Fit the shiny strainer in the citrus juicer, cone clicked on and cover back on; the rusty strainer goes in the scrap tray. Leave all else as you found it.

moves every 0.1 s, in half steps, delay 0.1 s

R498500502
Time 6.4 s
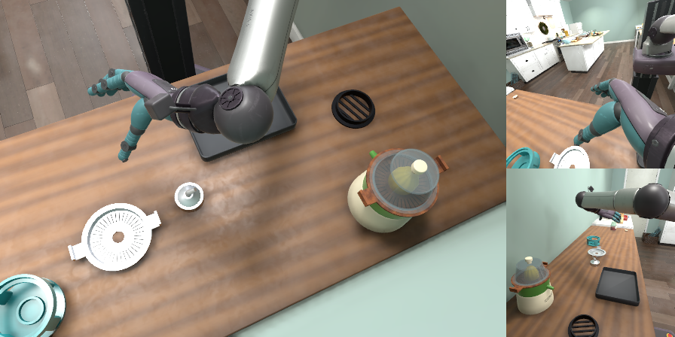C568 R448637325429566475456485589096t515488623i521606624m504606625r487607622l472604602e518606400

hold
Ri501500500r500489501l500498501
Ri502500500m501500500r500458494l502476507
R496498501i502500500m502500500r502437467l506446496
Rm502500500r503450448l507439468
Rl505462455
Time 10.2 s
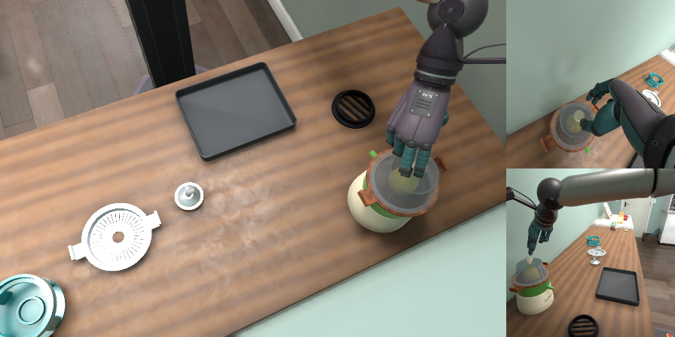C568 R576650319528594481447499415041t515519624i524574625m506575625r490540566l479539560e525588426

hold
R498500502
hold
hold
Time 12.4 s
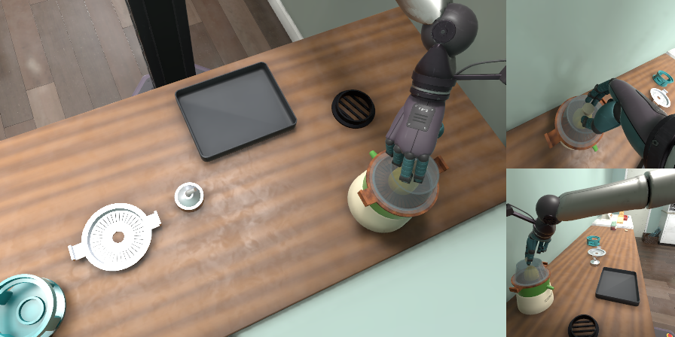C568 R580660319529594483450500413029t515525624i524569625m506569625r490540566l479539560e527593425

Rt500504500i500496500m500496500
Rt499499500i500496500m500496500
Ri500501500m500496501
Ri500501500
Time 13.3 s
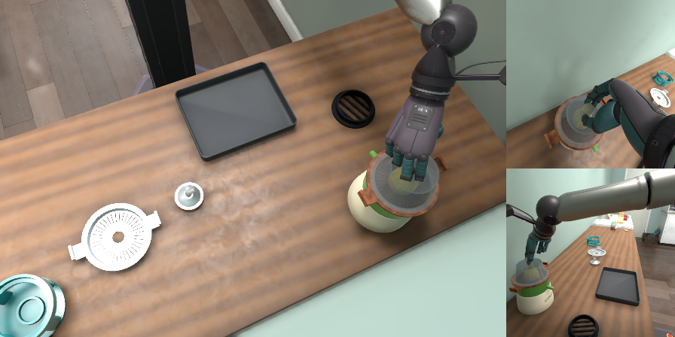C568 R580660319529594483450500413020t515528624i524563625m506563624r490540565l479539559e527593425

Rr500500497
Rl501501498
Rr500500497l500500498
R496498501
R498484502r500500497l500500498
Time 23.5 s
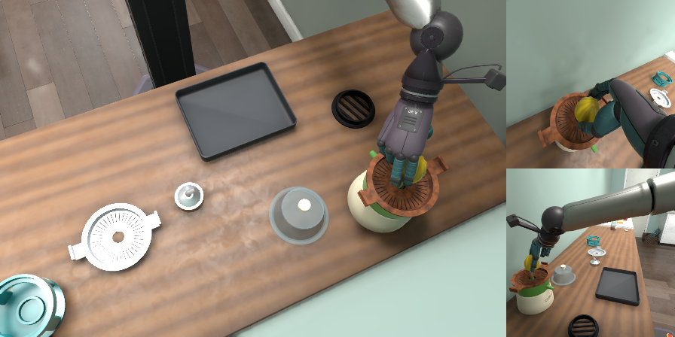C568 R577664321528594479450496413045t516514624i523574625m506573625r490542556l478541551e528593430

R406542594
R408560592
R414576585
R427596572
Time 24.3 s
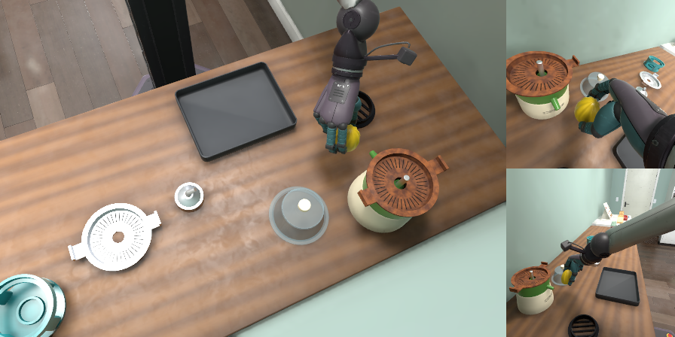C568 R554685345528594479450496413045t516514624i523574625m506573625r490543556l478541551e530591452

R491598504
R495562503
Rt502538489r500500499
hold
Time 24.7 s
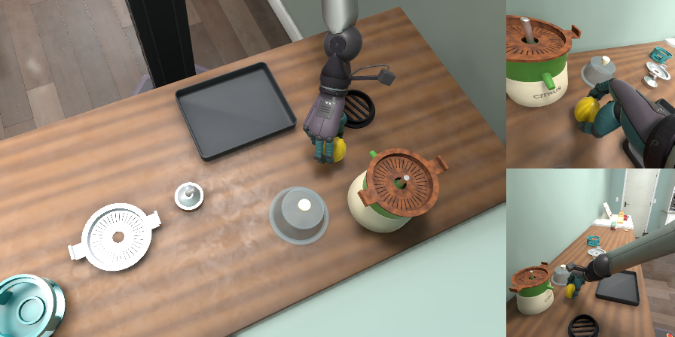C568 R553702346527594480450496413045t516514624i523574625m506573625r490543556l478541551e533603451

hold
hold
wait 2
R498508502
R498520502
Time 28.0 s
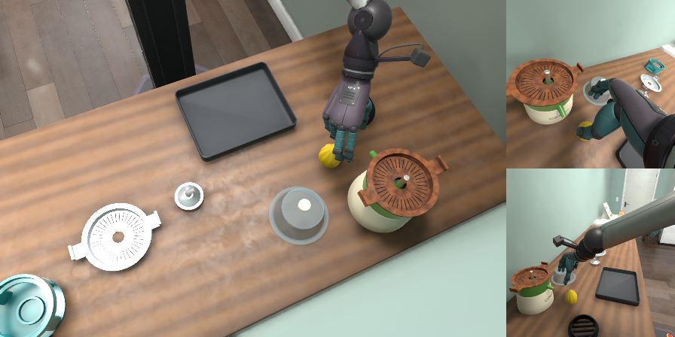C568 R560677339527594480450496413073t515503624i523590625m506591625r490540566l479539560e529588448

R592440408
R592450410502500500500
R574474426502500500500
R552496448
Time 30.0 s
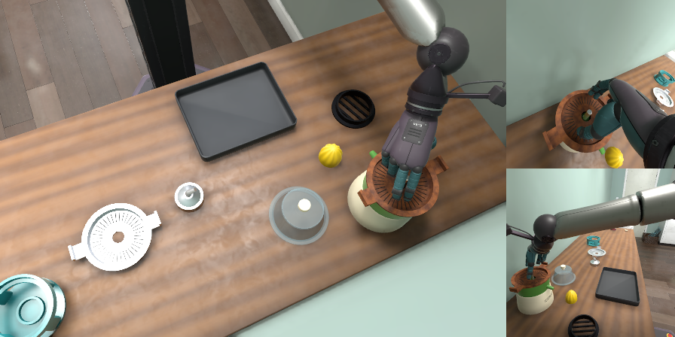C568 R582672318525595482450497413073t515503624i523590625m506591625r490540566l479539560e529602423

R496538501t500495500i500505500m500505500
R496526501t500485499i500515499m500516500
hold
R498506502
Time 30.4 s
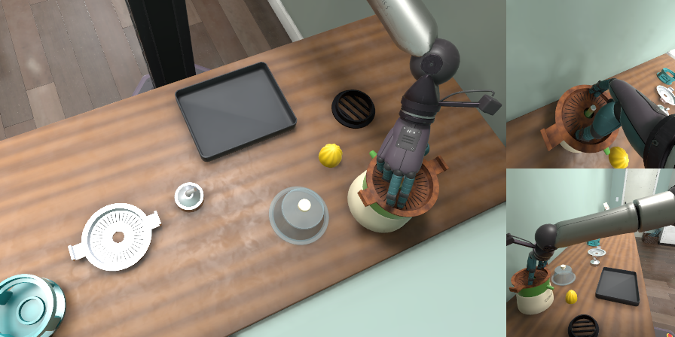C568 R582678318526595481450496413091t515495625i523601625m506599626r490540566l479539560e529606422

Rt500491498i501505499m500508500
Rt500489497i501506499m500509499
Rt500487496i501507498m500510499
Rt500485495m499511498
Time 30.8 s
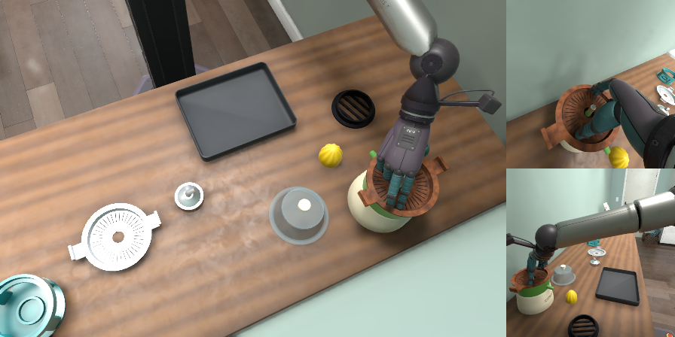C568 R582678318526595481450496413090t515497625i523601626m507601626r490540566l479539560e529606422

Rt500484495i501508497m499511498
Rt500482494i501509497m499512498
Rt500481493i501510496m499513497
Rt500479492m499514497
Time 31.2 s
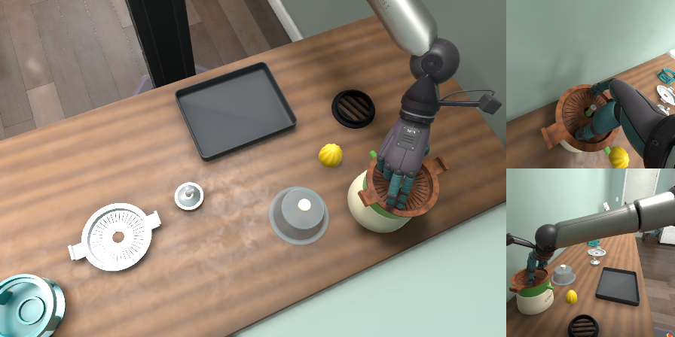C568 R582678318526595481450497413090t515496625i523601626m507601626r490540566l479539560e529606422

R496504501t500478492i501511496m498515497
R496496501t500477492i501512496m498516497
R496488501t501476491i502512495m498517496
R496478499t503475490i502513494m498517496
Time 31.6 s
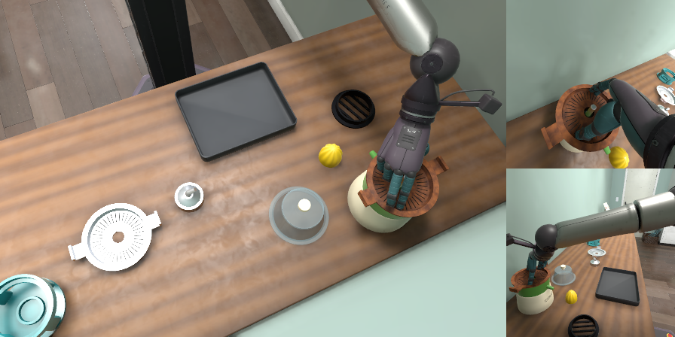C568 R582678318525595481450496413091t515497625i523602625m507602626r490540566l479539560e530606422

R496472501t501473489m498517496
R496476501t502474489i501507497m499518496
Rt501475489i499498501m499522495
Rt502475489i499496502m499524494
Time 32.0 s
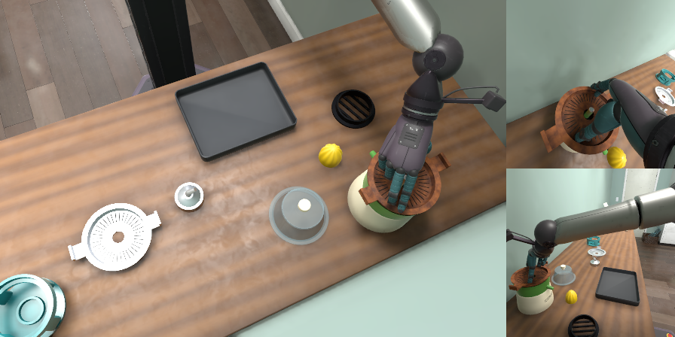C568 R581675318525595482450497413096t514493624i525610623m506599627r490540566l479539560e529604422

Rt505475488m499525493
Rt505475489i500498501m500527493
Rt505474488m500529492
Rm500530491
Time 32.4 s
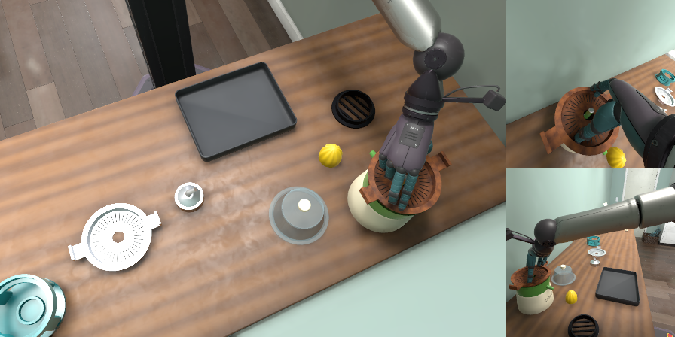C568 R581674318525595482450497413096t514492624i524606624m506599627r490540566l479539560e529604423

Rt504473487m500531490
R497482503t504472487m500532490
R495452503m500534489
R481422512t505472487m499535488
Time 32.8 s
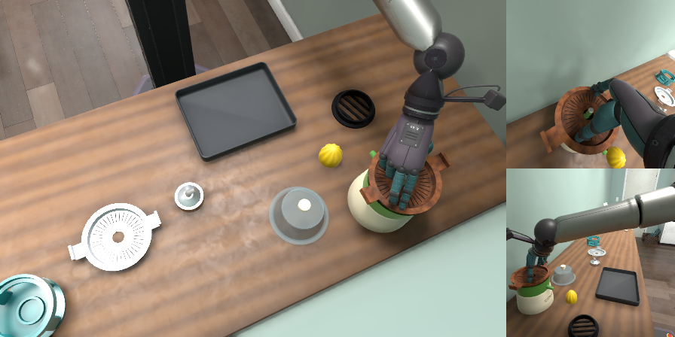C568 R581674318525595482450497413095t514492624i524606624m506599627r490540566l479539560e529603423

R457404527t505472487m499535487
R428418548500502500500m499536487
R401456566500508500500t505472488m499536487
R384498579500510500500m499536487
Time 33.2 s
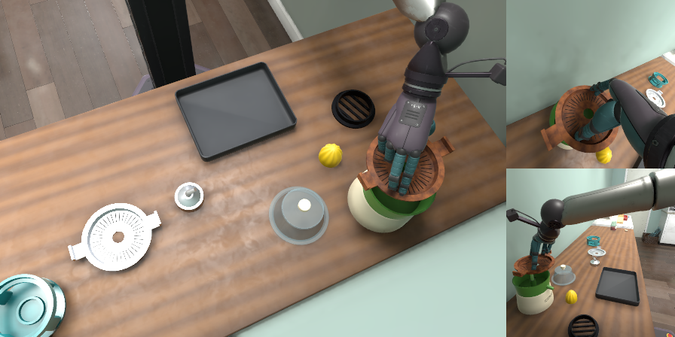C568 R575661322526595481450497414094t515495625i524606624m507602626r490540566l479539560e528592428

R375528583500512500500m499535486
R373542585500510500500
R373546585500510502500m498534486
R373546585502510502500
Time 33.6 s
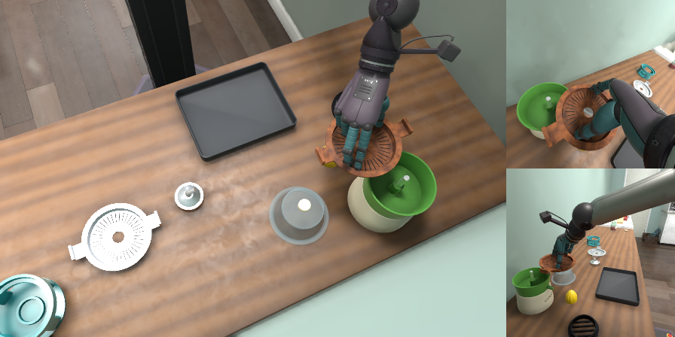C568 R557664335525595480445497417093t516497625i524606624m507604626r490540566l479539560e526582443

R373548585502510502500t504468487
R373548585502510500500t504467486
R373548585500510500500
R373548585500510500500
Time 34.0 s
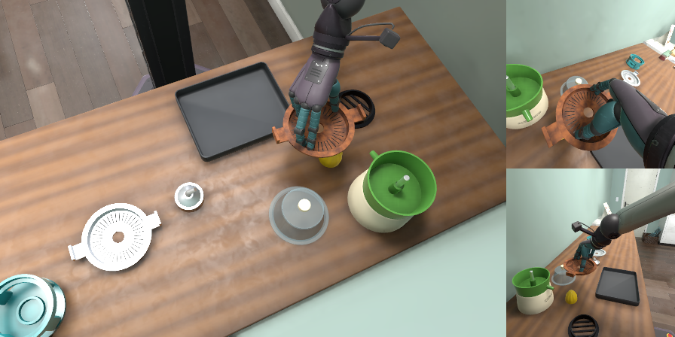C568 R538672348524595479441497419093t516497625i524606624m506604626r490540566l479539560e524577454

R373548583500510502500t504466485
R373548583500510500500
R375548583500508500500t504466485
R375550583500510500500t505466484
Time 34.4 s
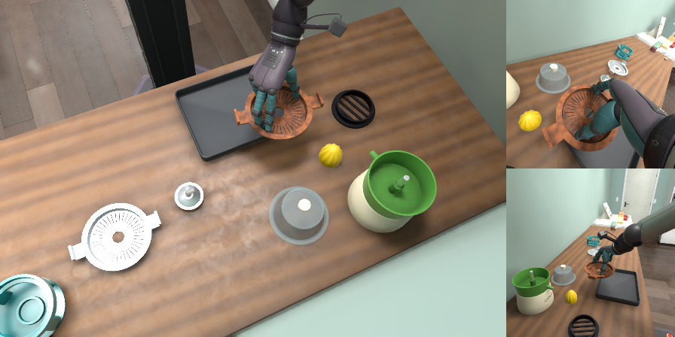C568 R518680361522595478437497423093t515496625i524606624m506603626r490540566l479539560e522576462

R378554581500510500500t505465484
R395562569
R426570549t505464483
R457562527
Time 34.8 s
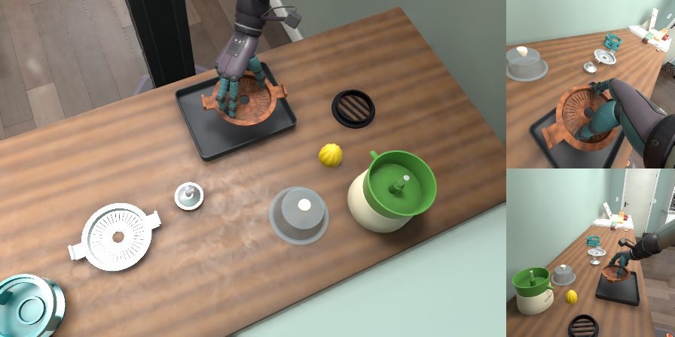C568 R501689373522595476433497426093t515496625i524606624m506603626r490540566l479539560e522577466

R479542512502502502500
hold
Rt505463482
Rt504463482
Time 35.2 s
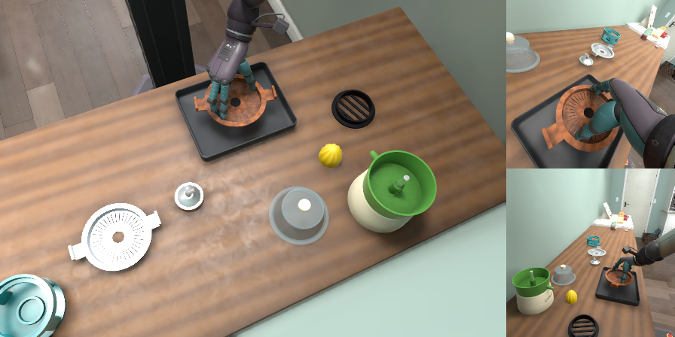C568 R497696375521595477433496426094t515496625i524606624m506603626r490540566l479539560e526583464

R498498502t505463482
Rt505462481m498535487
hold
hold
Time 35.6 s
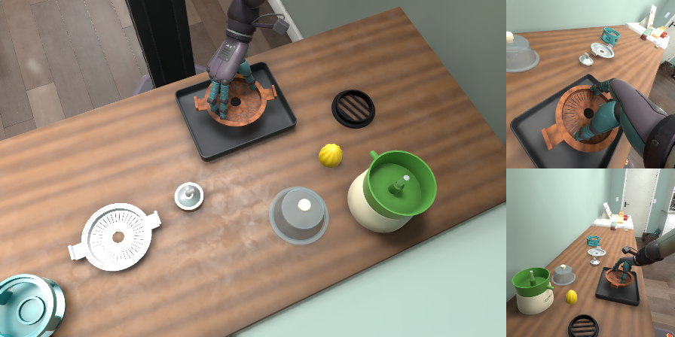C568 R497696375520595477433496426094t515495625i524606624m506602626r490540566l479539560e526583464

Rt506463481
Rt504463481
Rt505462480
hold
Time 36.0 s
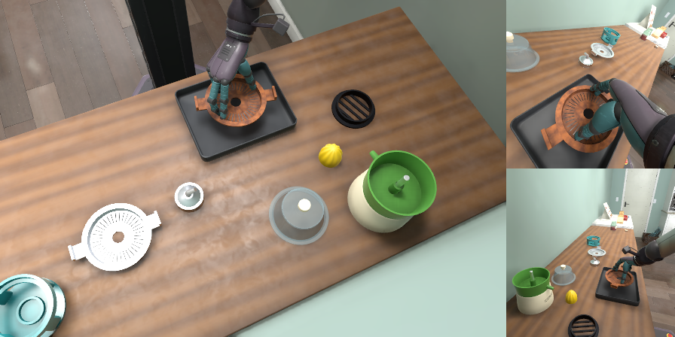C568 R497696375520595477433496426094t515494625i524606624m506602626r490540566l479539560e526583464

hold
Rt506463480
hold
Rt506463481
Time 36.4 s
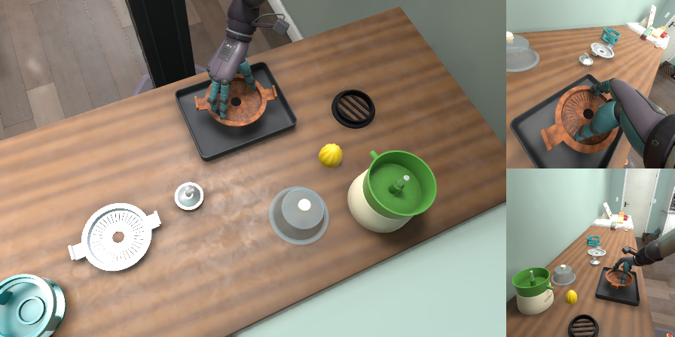C568 R497696375520595477433496426094t515494625i524606624m506601626r490540566l479539560e526583464

hold
Rt506464481m499537486
hold
hold
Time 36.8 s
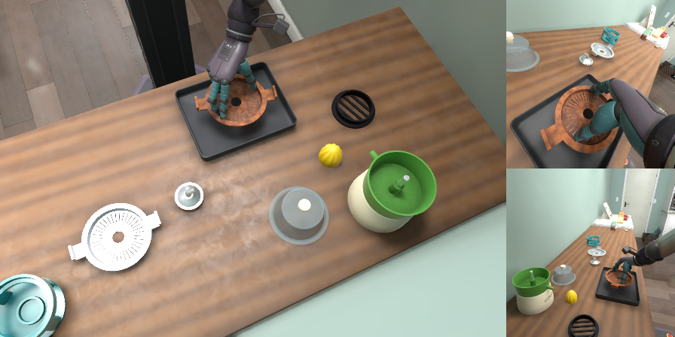C568 R497696375520595477433496426095t516494625i524606624m506601626r490540566l479539560e526583464

Rt505464481
hold
hold
hold
Rt504464481
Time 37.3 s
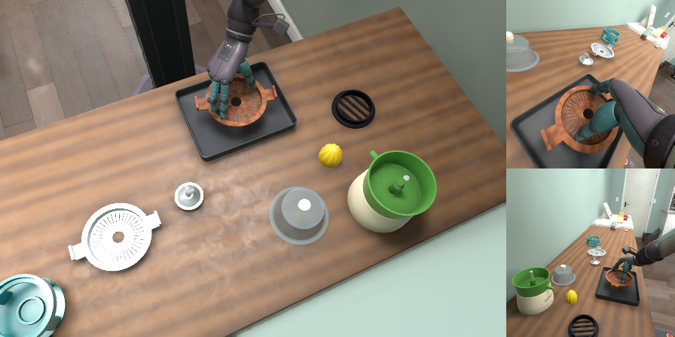C568 R497696375520595477433496426094t516494625i524606624m506601626r490540566l479539560e526583464

hold
Rt505464481
hold
hold
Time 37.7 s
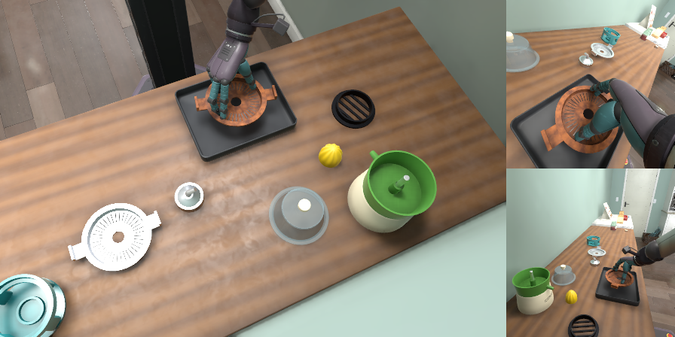C568 R497696375520595477433496426095t515494625i524606624m506601626r490540566l479539560e526583464

hold
Rt506464481
hold
Rt505464482
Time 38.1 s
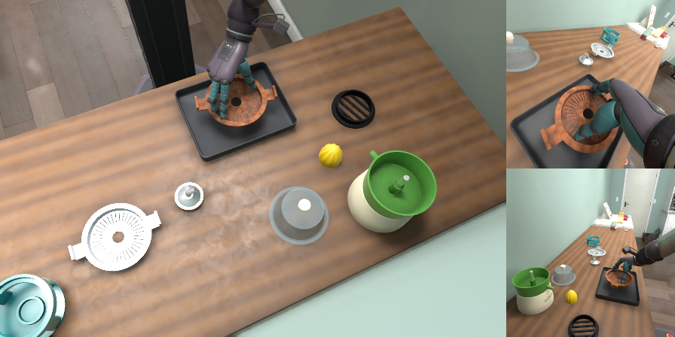C568 R497696375520595477433496426094t516495625i524606624m506601626r490540566l479539560e526583464

Rt506465482
Rm498537486
hold
R498502502t505465482
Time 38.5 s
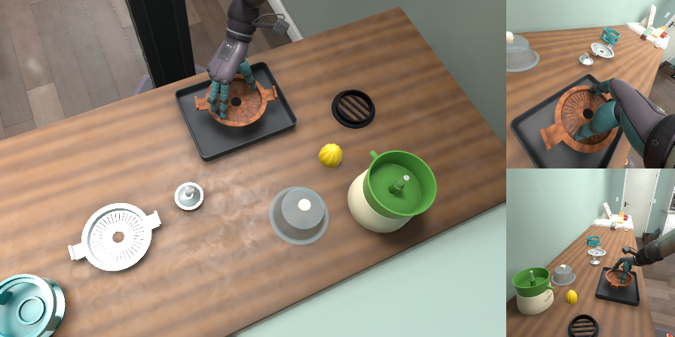C568 R497696375520595477433496426094t516494625i524606624m506601626r490540566l479539560e526583464

R498516502
R498534500500500498500
R496548499t504466483
R496554499
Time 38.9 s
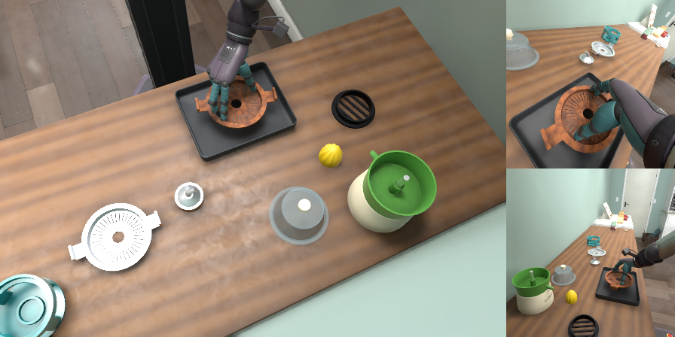C568 R497699375521595477433497426094t517495625i524606624m506601626r490540566l479539560e527585463

R496548501
R498538502t502484494i500495501m500517495
R496524501t500504499i500488501m500495499
Rt500508499i500489500m500491499
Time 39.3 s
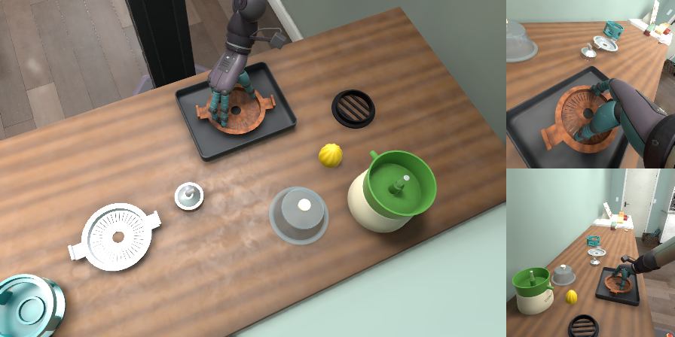C568 R497706375521595477433497426092t516494625i524601626m506601626r490540566l479539560e530592460

R498504502i500493499m500490500
Rt499506499m500495500
R500496502t499498500i500496500m500496500
R498492502t500515500i500489500m500489499r500500498l500501498
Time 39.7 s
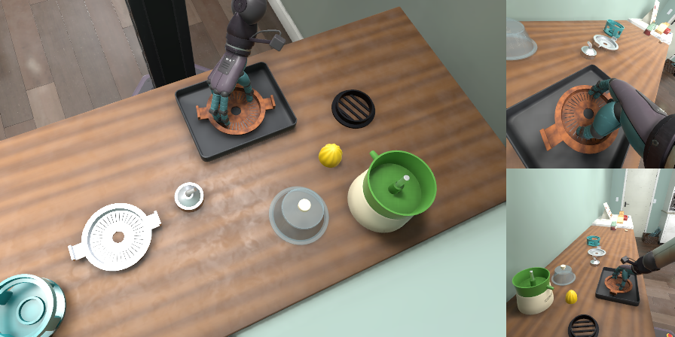C568 R497707375521595477433497426074t515503625i524592625m506592625r490540566l479539560e530593460

R498488500t500506500i500498500m500498500r500500499l500500499
R498488500t501515499i500497500m500496500r500500498l500501498
R498490500t500492499i500505500m500505501r500500501l500500501
hold
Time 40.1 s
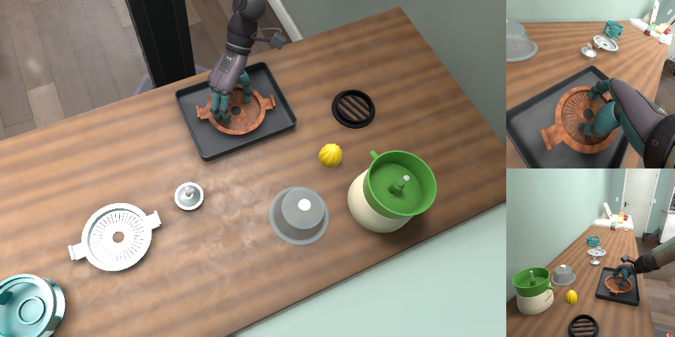C568 R497706375521595477433497426058t516514625i524586626m506586625r490540565l479539558e530592460

Ri500504500
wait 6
R498500500
hold
hold
R498470500
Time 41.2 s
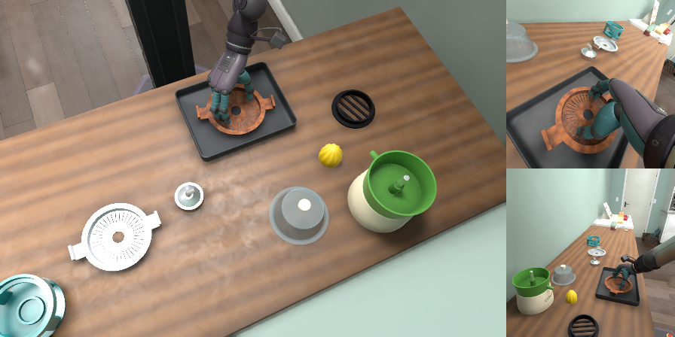C568 R497705375521595477433497426072t515504624i524590626m506590626r490540566l479539560e530592460

R493438494
R482404480
R464390459
R442406430500504500500
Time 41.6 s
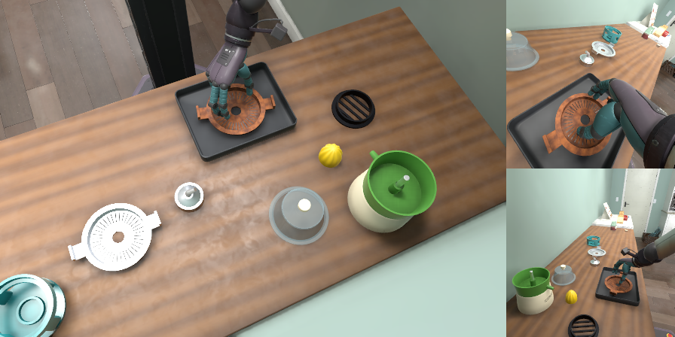C568 R496696373521595477433497426072t515504624i524590626m506590626r490540566l479539560e527585461

R423432405500506500500
R408462388498508500500
R404482378
R402492376498506500500
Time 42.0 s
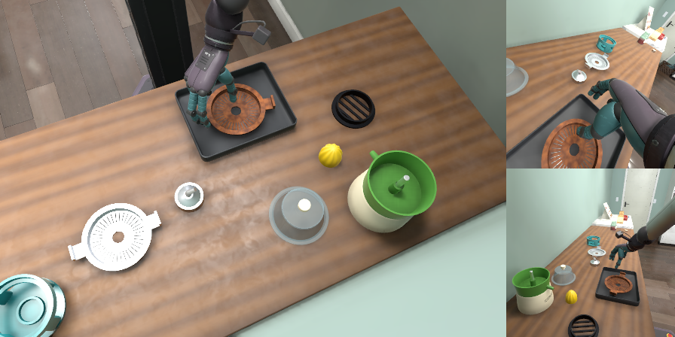C568 R485686359520595477431497428072t515504624i524590626m506590626r490540566l479539560e520571445

R402496376500506500500
R401496376500506500500
R400496378500506500500
R400496378498506500500
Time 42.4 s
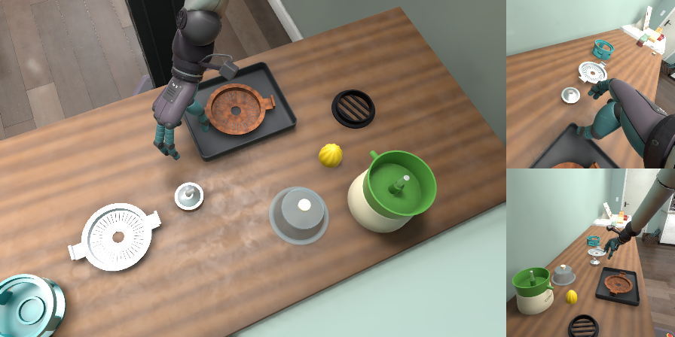C568 R470685340520595476429497430072t515504624i524590626m506590626r490540566l479539560e511568419

R400496378498508500500
R400496378
R400496378500508502500
R400498378
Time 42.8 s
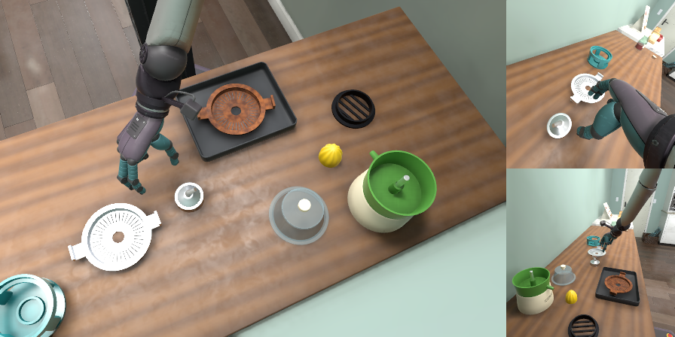C568 R455685320519595475426497433072t515503624i524590626m506590626r490540566l479539560e496568400

R402504378500508502500
R410528388
R423556405498506500500
R445576435
